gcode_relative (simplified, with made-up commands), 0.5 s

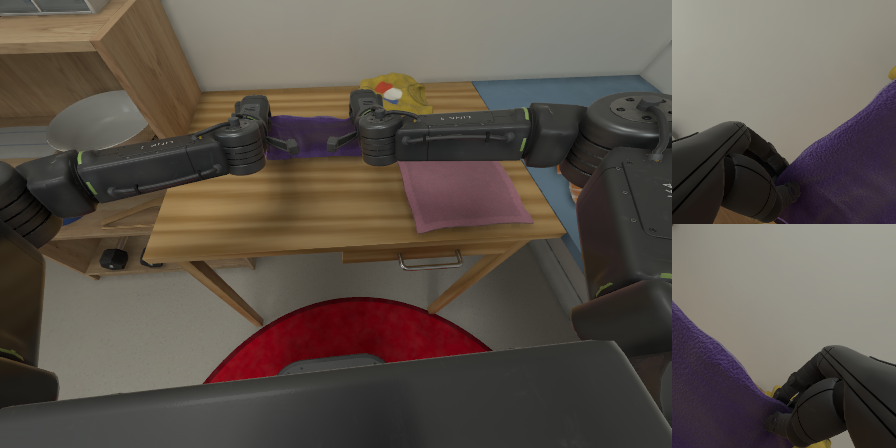R 638 -101 893, 57 0 -82, 82 0 57, 0, tips 12 30 105, 18 42 106, 1 42 106, -11 38 103, -24 40 92. L 639 96 893, 57 -1 -82, -82 1 -57, 1, tips 15 -36 102, 16 -51 106, 4 -50 106, -10 -43 102, -23 -44 92. Base. Head -6 57. Camera 124 -7 1263, 54 -5 -84, -10 -100 0

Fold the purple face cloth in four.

T1 G91 G1 X-22.6 Y0.2 Z-14.8 A-0.1 B-3.4 C0.8 S0.0
T2 G91 G1 X-22.0 Y0.0 Z-14.9 A-0.3 B-3.5 C-1.2 S0.0
